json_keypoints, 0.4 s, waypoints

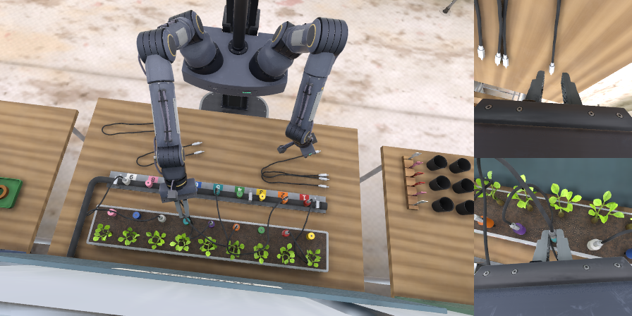R 745 -110 987, 60 18 -78, 28 -96 0, 10. L 410 339 879, -14 41 -90, -93 -38 -3, 27. Base. Camera 891 38 1957, -35 1 -94, -10 99 5
{"right": {"points": [672.0, -131.1, 1080.2, 740.4, -95.4, 987.0, 748.7, -124.4, 986.9]}, "left": {"points": [427.3, 288.9, 987.3, 388.5, 329.7, 878.8, 431.8, 347.4, 880.0]}, "base": [0.0, 0.0, 0.000]}

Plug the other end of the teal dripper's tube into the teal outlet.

{"right": {"points": [678.8, -132.0, 1055.5, 748.8, -100.9, 962.6, 754.5, -120.6, 962.6]}, "left": {"points": [430.8, 285.9, 962.9, 384.8, 337.7, 862.2, 428.3, 355.1, 862.2]}}
